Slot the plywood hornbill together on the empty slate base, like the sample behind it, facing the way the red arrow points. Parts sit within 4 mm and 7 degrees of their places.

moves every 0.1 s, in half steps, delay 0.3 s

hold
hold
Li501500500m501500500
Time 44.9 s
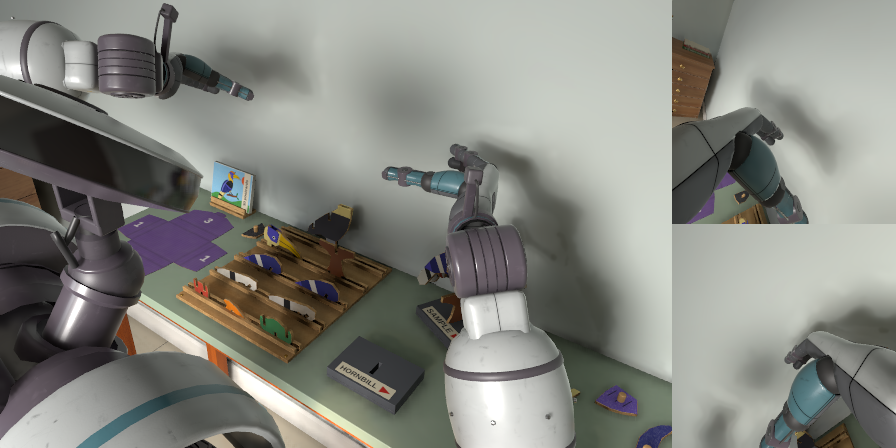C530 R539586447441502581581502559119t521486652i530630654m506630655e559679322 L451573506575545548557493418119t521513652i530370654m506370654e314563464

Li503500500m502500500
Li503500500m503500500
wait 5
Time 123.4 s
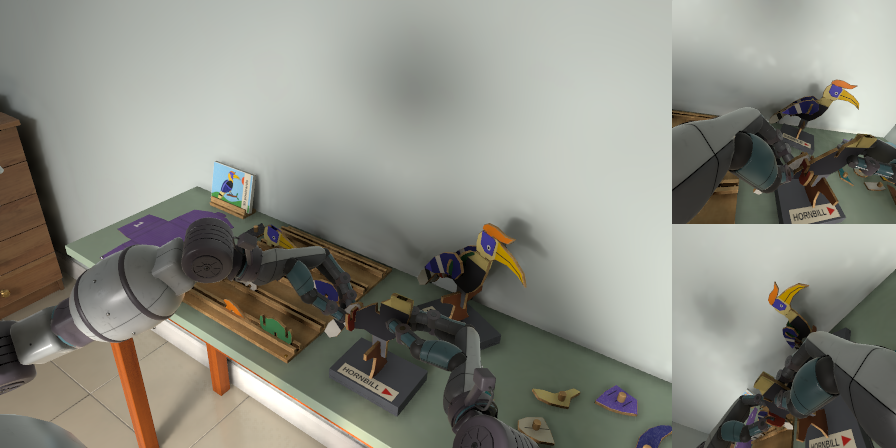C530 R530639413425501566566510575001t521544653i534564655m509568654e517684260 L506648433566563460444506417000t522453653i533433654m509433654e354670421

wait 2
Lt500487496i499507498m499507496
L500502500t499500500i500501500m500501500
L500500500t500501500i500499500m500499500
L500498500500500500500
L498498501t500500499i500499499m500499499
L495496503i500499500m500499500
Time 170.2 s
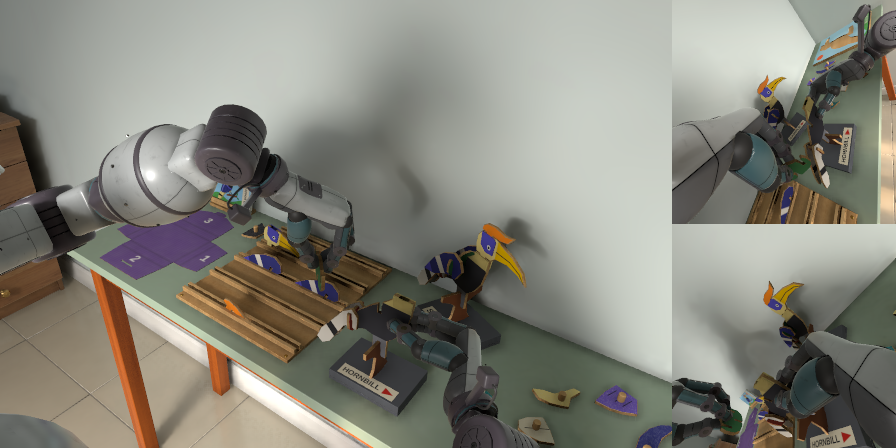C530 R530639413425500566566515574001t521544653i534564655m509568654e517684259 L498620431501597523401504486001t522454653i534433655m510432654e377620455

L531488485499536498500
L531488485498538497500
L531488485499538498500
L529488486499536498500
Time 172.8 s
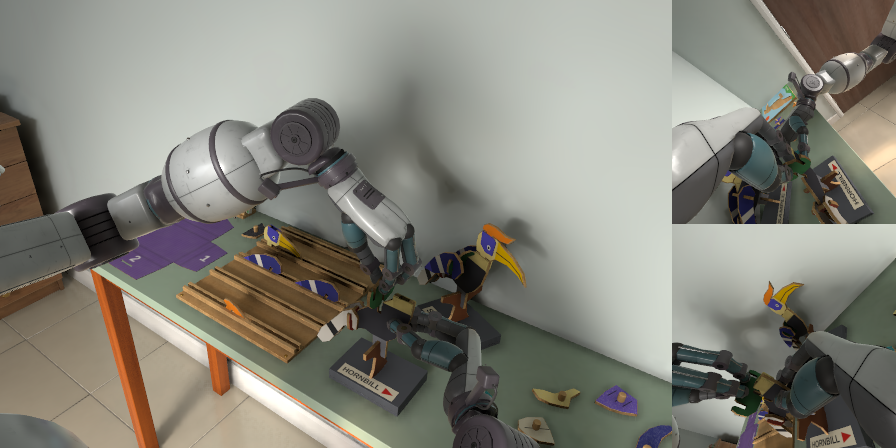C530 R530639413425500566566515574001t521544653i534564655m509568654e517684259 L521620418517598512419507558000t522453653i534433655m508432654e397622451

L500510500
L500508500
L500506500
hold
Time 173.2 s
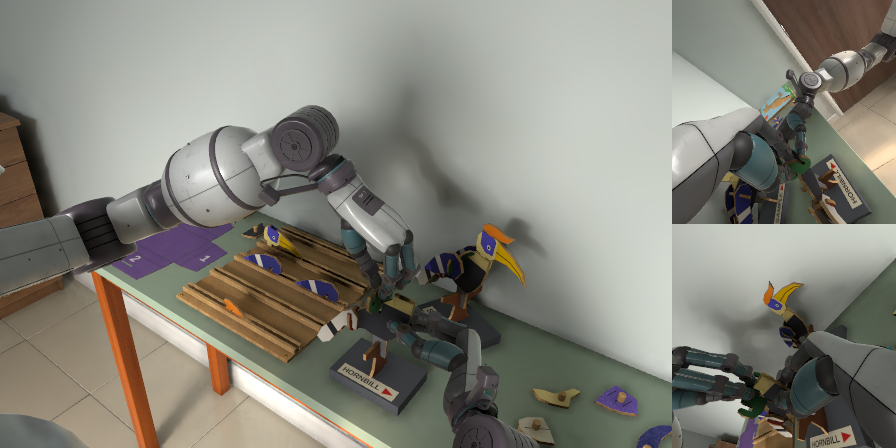C530 R530639413425500566566514574001t521544653i534564655m509568654e517684259 L521622418517598512419507558000t522453653i534433655m508432654e397623451

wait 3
Lt502486495i498507497m500506497
Lt500501500i500501500m500501500
L498500501i500499500m500499500
Le495494503
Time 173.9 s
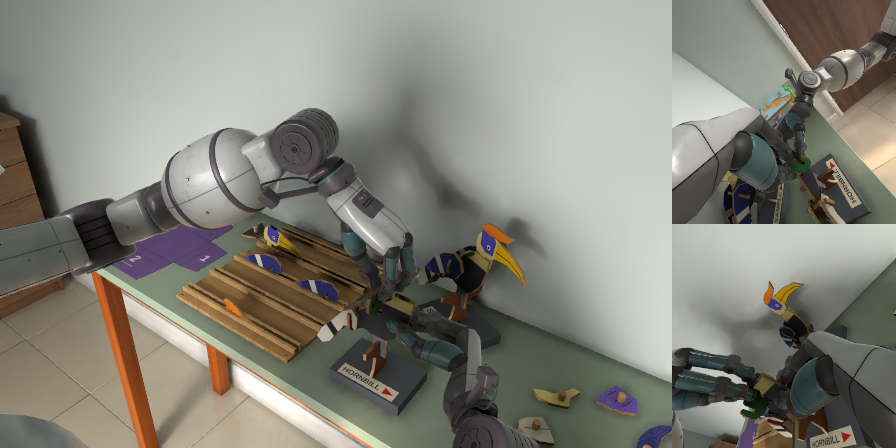C530 R530639413425500566566514574001t521544653i534564655m509568654e517684259 L521623418517598512419507558000t522453653i534433655m508432654e396624451

L497496502t500499500i500499500m500499500
L496492500t500500499i500499500m500499500
L496486500496502500500t500504500i500496500m500495500
L497482502490502499500t500504499i500495499
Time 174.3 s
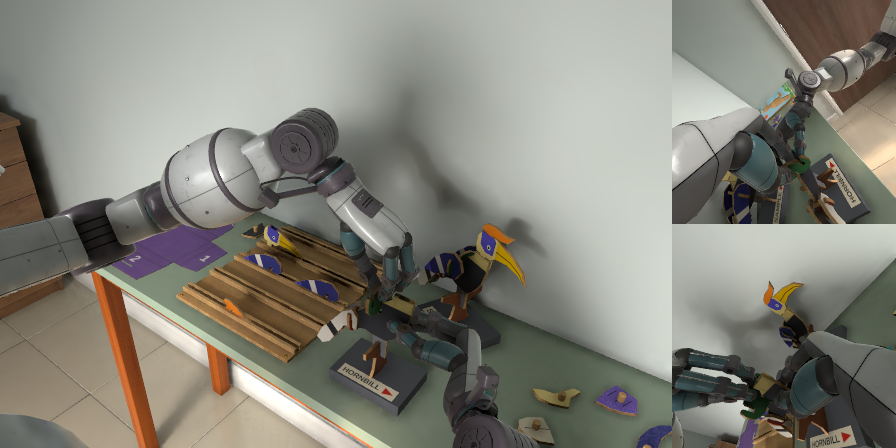C530 R530639413425500566566514574001t521544653i534564655m509568654e517684259 L521623418517598512419507558004t521456653i534432655m509431654e396624451

L499482506479504501500t500503500m500497500
L499486510471506502500t501500500i500497500
L499490510471506502500t500499500
L498494508477504501500t500499500
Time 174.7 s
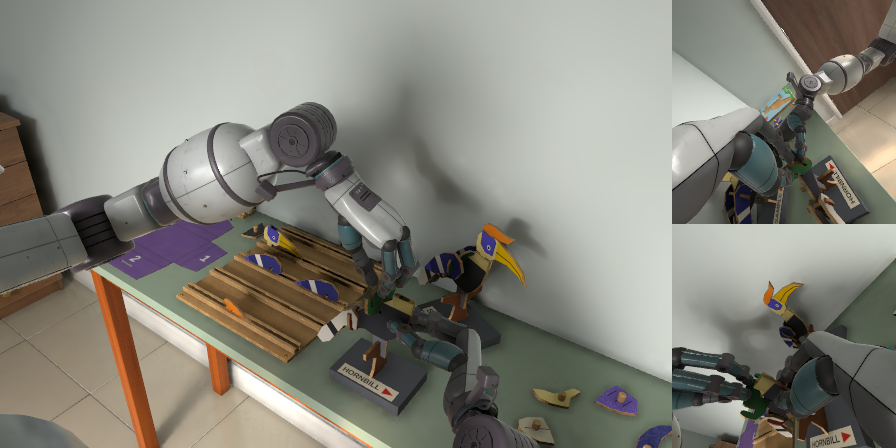C530 R530639413425500566566514574001t521544653i534564655m509568654e517684259 L520621418517598508420509559010t521458653i534428655m509427654e395623451

hold
hold
hold
hold
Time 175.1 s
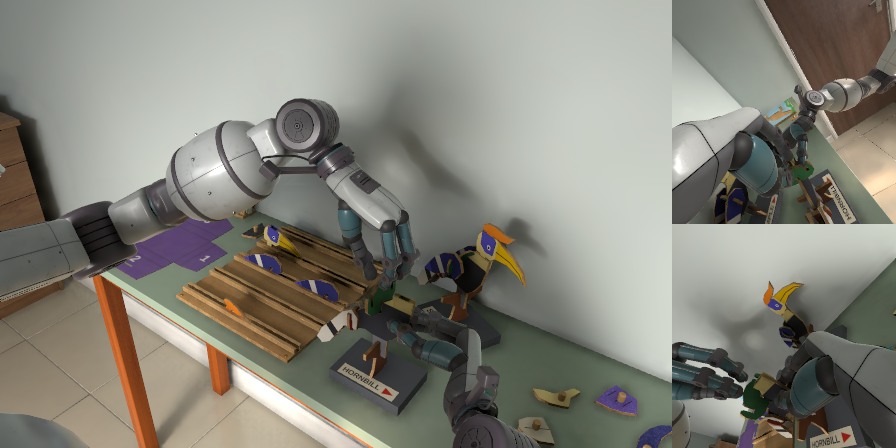C530 R530639413425500566566515574001t521544653i534564655m509568654e517684259 L520618419516598489422520559012t521458653i534425655m509426654e396626450

hold
Lt500498500i499504500m500503500
Lt500496500i499505500m500505500
Li500506500
Lt500497500i500506500m500505500
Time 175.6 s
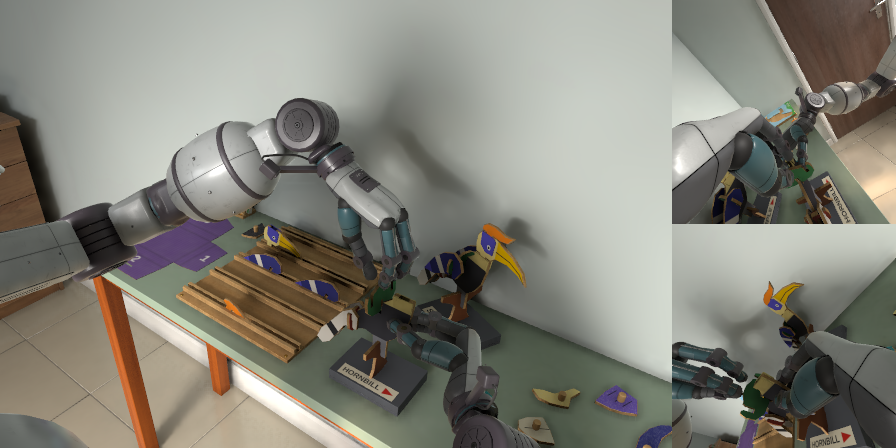C530 R530639413425500566566514574001t521544653i534564655m509568654e517684259 L520618419516598487422520559012t521458653i534425655m509426654e396626450

Lt500497500i500506500m500505500
Lt500497501
L498502501499500498500t500497501m500503500
L498504501498500497500t500496500
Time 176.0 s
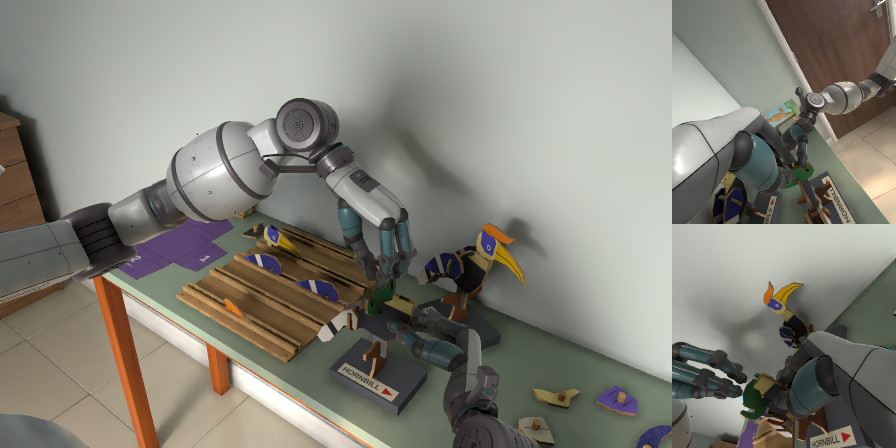C530 R530639413425500566566514574001t521544653i534564655m509568654e517684259 L520618419516598487422520559003t522455653i534432655m509431655e396626450

L498506504498502497500t500496498i500502499m500503499
L498508504498502497500t500493497i499504498m500503498
L498510501t501487495i498507497m500506497
L501510497502498503500t501490497i499504498m500504498
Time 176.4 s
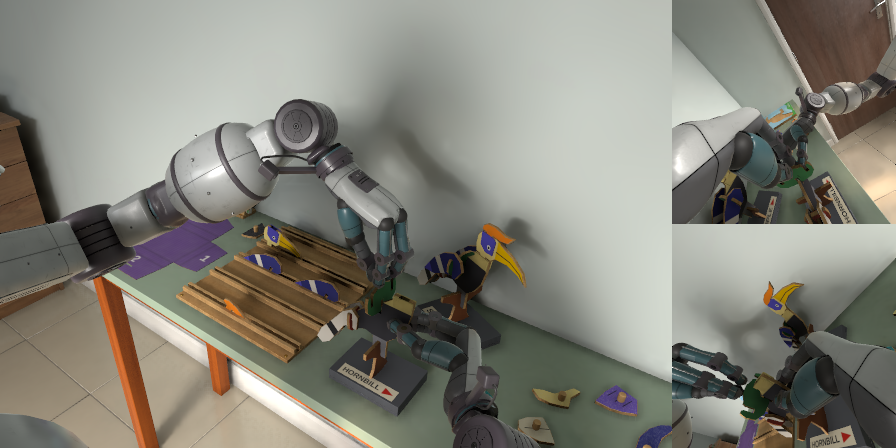C530 R530639413425500566566514574001t521544653i534564655m509568654e517684259 L520619419517598487422522559000t522451654i534436655m509436655e395627450

L504512495503496505500t500498500i500501500m500500501
L504516495502498503500
L502520499i500501500
L501520502
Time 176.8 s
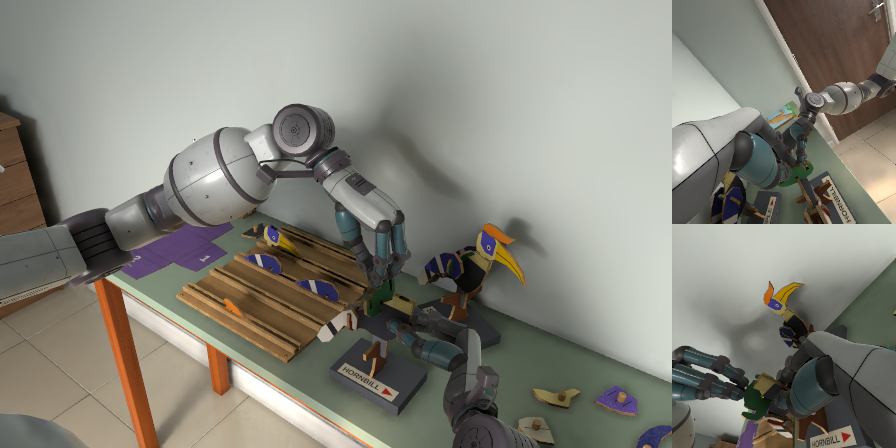C530 R530639413425500566566514574001t521544653i534564655m509568654e517684259 L519620420518598486422522559000t522449652i533437654m509438653e395628449

L501518502
L500518500
L500516500
L500514500
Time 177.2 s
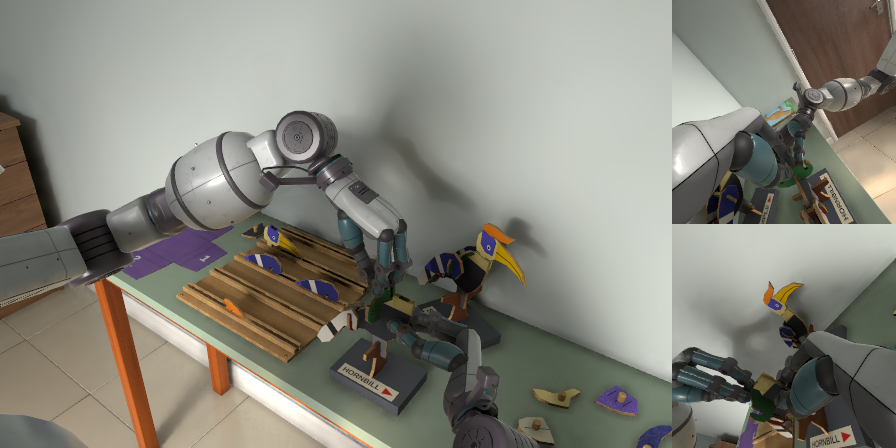C530 R530639413425500566566514574001t521544653i534564655m509568654e517684259 L520623419516598488422520559000t521450653i534437655m509437654e395629449

L500510500
hold
hold
hold
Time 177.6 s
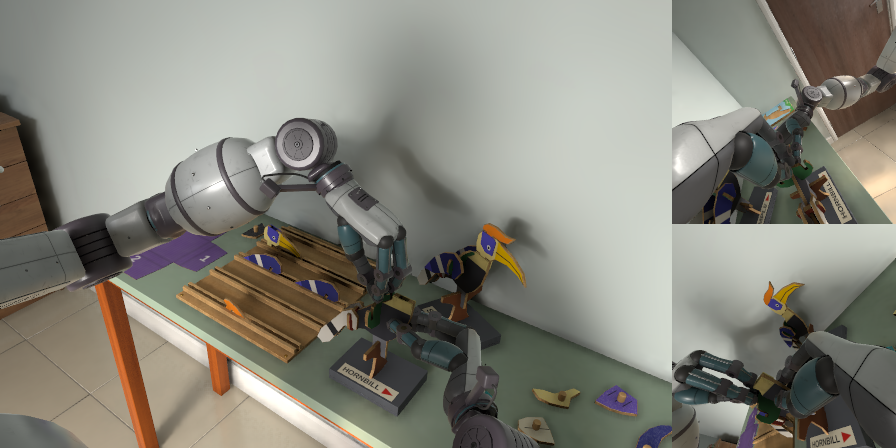C530 R530639413425500566566514574001t521544653i534564655m509568654e517684259 L520626419517598488422521559000t521450653i534437655m509437654e394631449

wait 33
Lm500499500
hold
hold
L501504502t500498499i499500500
L499500503t500503500i500496500m500495501
L498494501t500509500i501489501m500488501
L498484501t500513500i501486501m500486501
L497472502i500489500m500489501
L495462503
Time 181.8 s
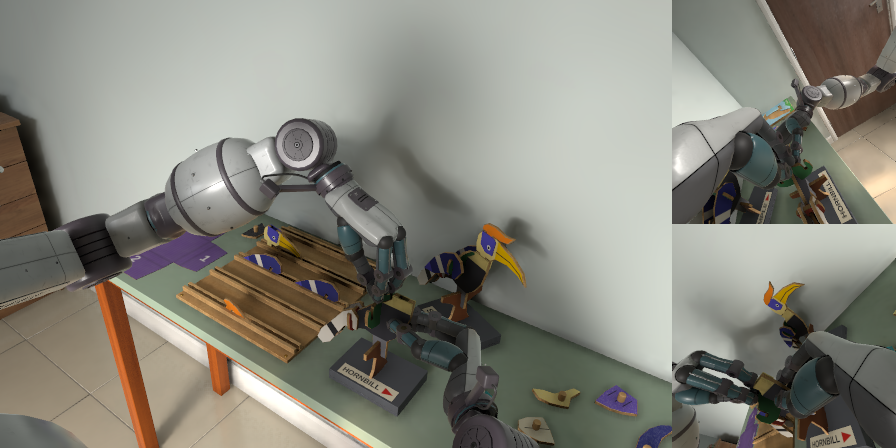C530 R530639413425500566566514574001t521544653i534564655m509568654e517684259 L520626419516598488422521559000t522450653i533435655m509436653e394631449

L493456504500498500500
L493458507499494498500e496474512
L491470515496488500500
L486484523494482502500
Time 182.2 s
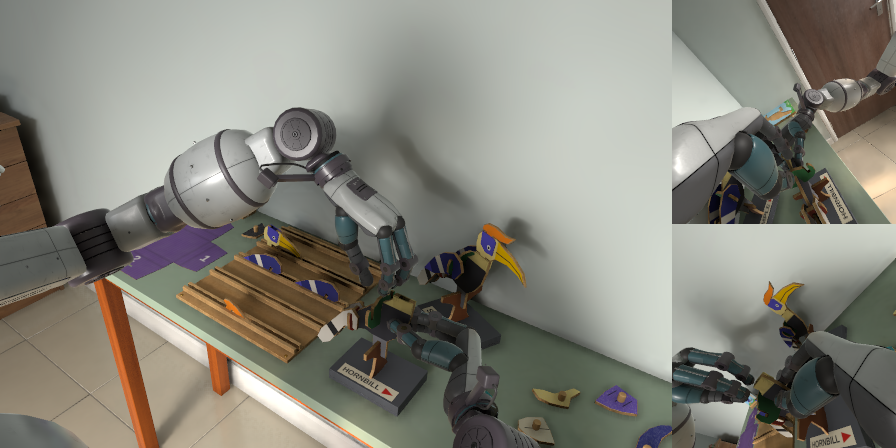C530 R530639413425500566566514574001t521544653i534564655m509568654e517684259 L519621420516598488422521559020t521462653i534422655m509421655e395628449

L483504530492474503500
L484518534491468501500
L482526535489466502500
L480528536489466502500
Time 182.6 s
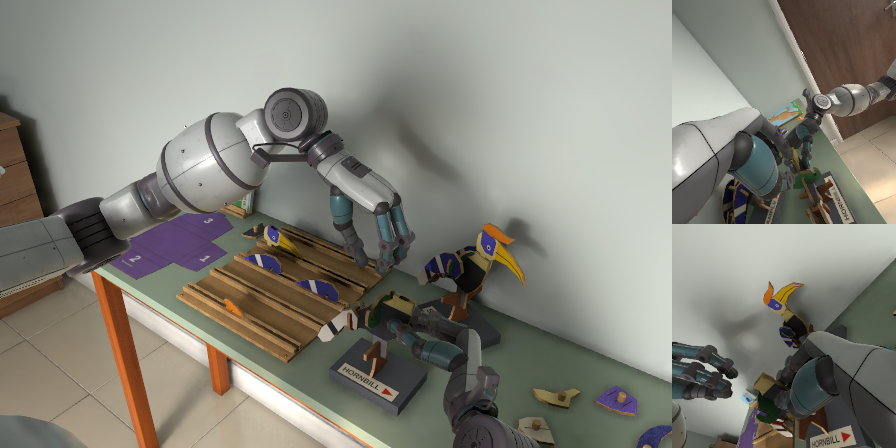C530 R530639413425500566566515574001t521544653i534564655m509568654e517684259 L517614423517598487417522551021t522463653i534421655m509421655e392624452

L482528538489466502500
L483526537489464502500
L482528535489464502500
L482528535489464502500
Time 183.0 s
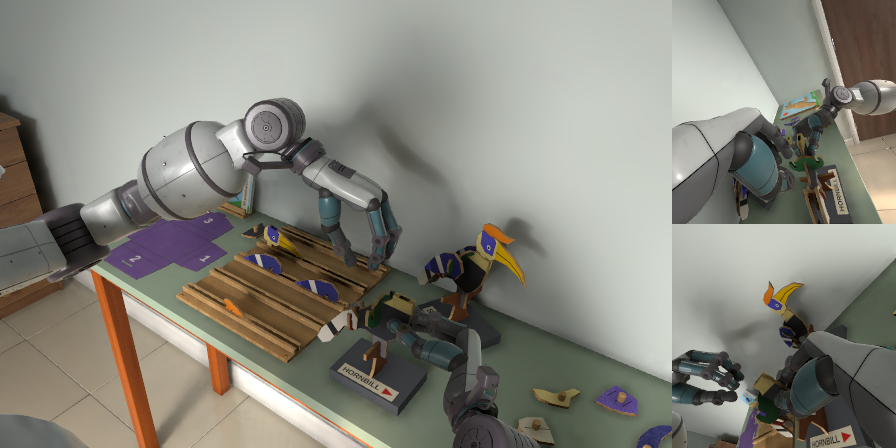C530 R530639413425500566566514574001t521544653i534564655m509568654e517684259 L513619430519597484407523528021t522463653i534421655m509421655e382628452

L482528535489466502500
L482528535490466504500
L482528538490464504500
L483526537491464501500
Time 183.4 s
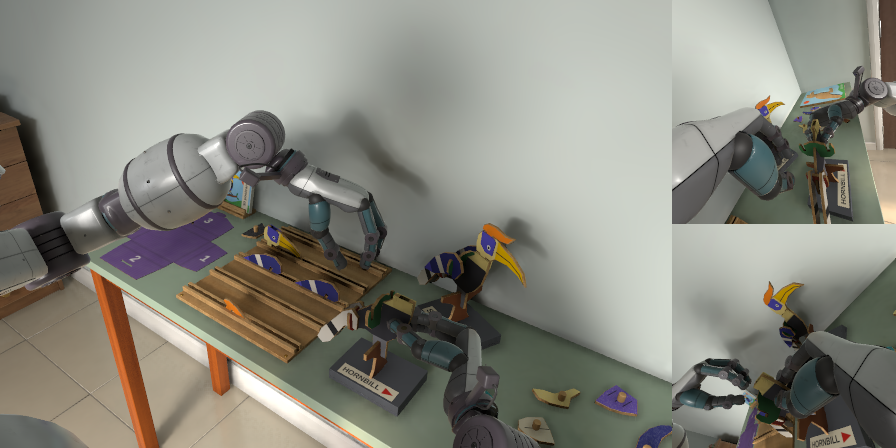C530 R530639413425500566566514574001t521544653i534564655m509568654e517684259 L510624438522596481403523500021t522463653i534421655m509421655e372632451

L480528536491464501500
L482528535490466504500
L482528535490466504500
L482526535490464504500
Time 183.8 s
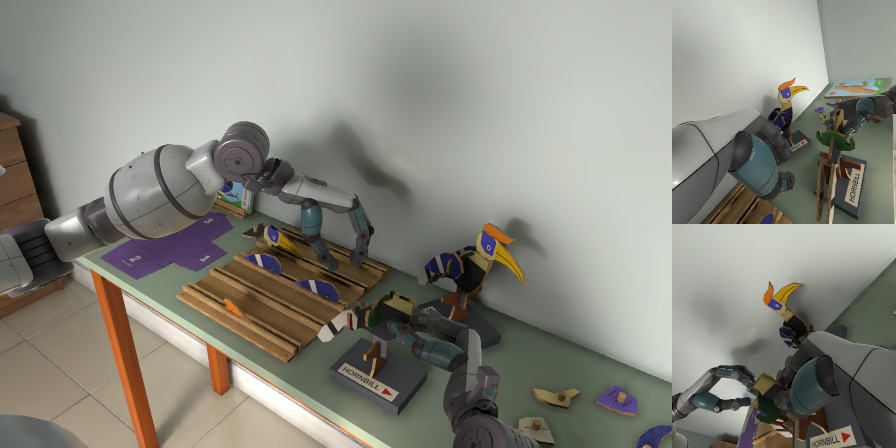C530 R530639413425500566566514574001t521544653i534564655m509568654e517684259 L506630446525595480406520473021t522463653i534421655m509421655e365635449

L480528536490464504500e479508492
L480528539489466502500e480506494
L479530545491468501500
L475532549492470503500
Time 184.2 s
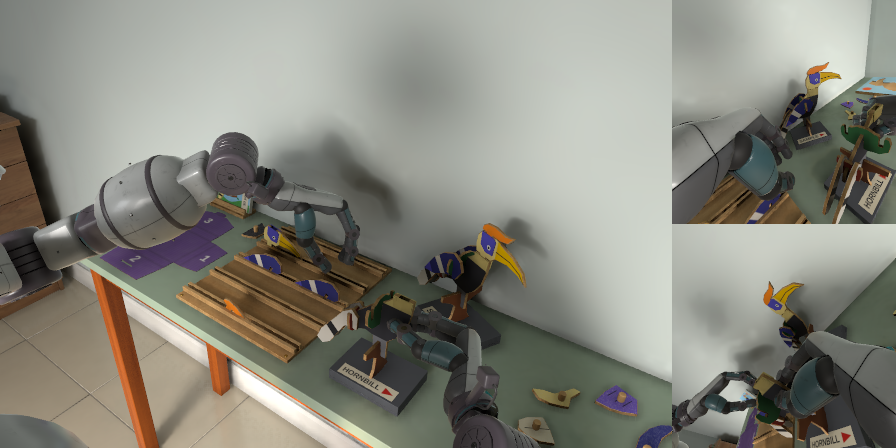C530 R530639413425500566566515574001t521544653i534564655m509568654e517684259 L503636453529594479416515448021t522463653i534421655m509421655e360638447

L475530554493472504500
L474532552495476503500
L479532542497482502500
L485528529497488502500
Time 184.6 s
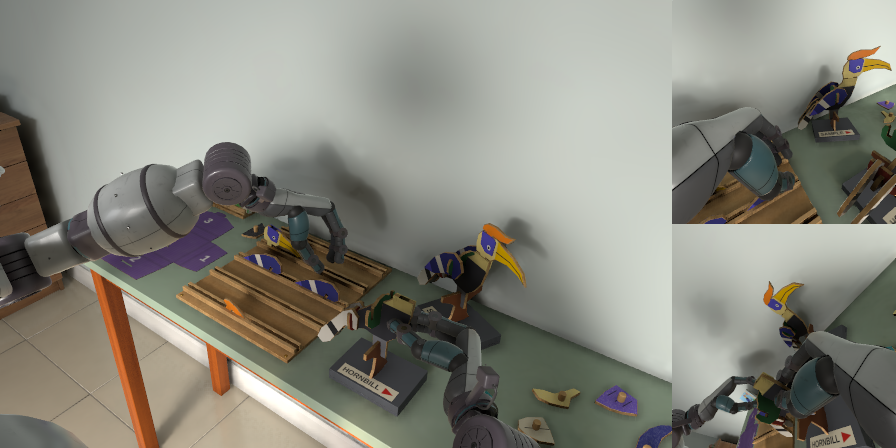C530 R530639413425500566566515574001t522544653i534564655m509568654e517684259 L498642463532592480430509429021t522463653i534421655m509421655e355640446

L494520516498494501500
L499514506
hold
hold
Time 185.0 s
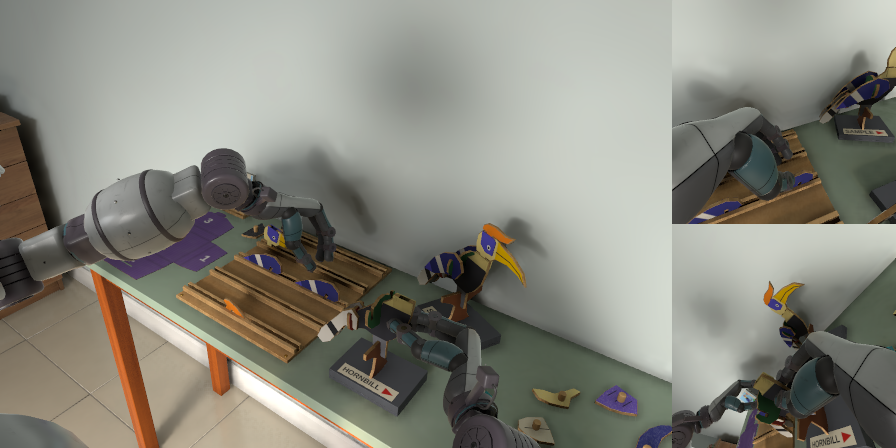C530 R530639413425500566566514574001t522544653i534564655m509568654e517684259 L494648472534592480441504419021t522463653i534421655m509421655e353642444

hold
hold
hold
L500504500
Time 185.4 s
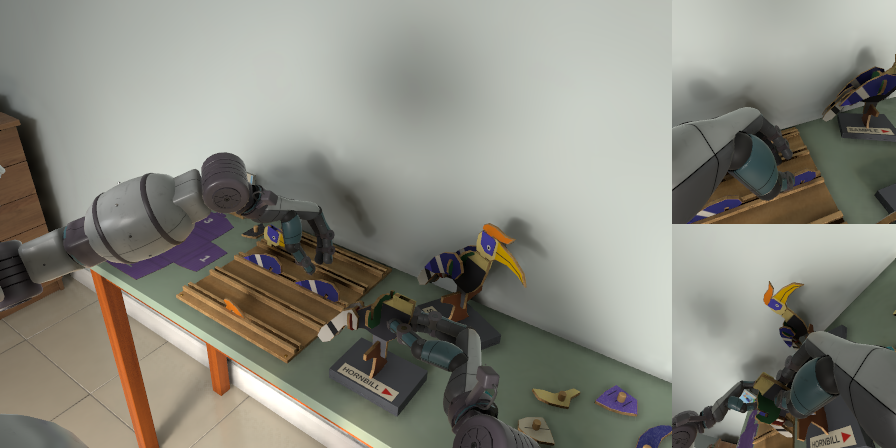C530 R530639413425500566566515574001t522544653i534564655m509568654e517684259 L493650473534592481442505419021t522463653i534421655m509421655e352642444

L502510499
L505518497498498501500
L507526496
L507532496
L507532496
L507528496
